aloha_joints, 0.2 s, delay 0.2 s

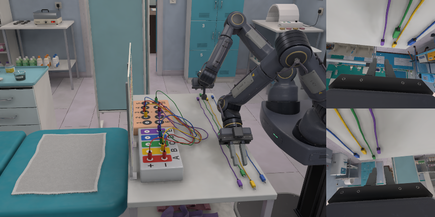R joints 18 43 22 110 -90 89 -29, 435 -380 83, 0 -81 -58, 100 -1 1, 22. L joints -2 44 8 110 -79 84 -25, 430 320 82, 0 81 -59, -100 -1 -1, 22. Torso joints 498. Base. Camera 765 1123 672, -8 -90 -43, -100 8 1
[-0.038, 0.771, 0.132, 1.917, -1.371, 1.463, -0.430, 0.20, 0.307, 0.747, 0.387, 1.921, -1.578, 1.551, -0.506, 0.20, 0.498, 0.000, 0.000, 0.000]

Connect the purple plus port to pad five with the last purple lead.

[-0.029, 0.828, 0.107, 1.926, -1.411, 1.436, -0.376, 0.20, 0.315, 0.805, 0.349, 1.928, -1.630, 1.529, -0.450, 0.20, 0.499, 0.000, 0.000, 0.000]
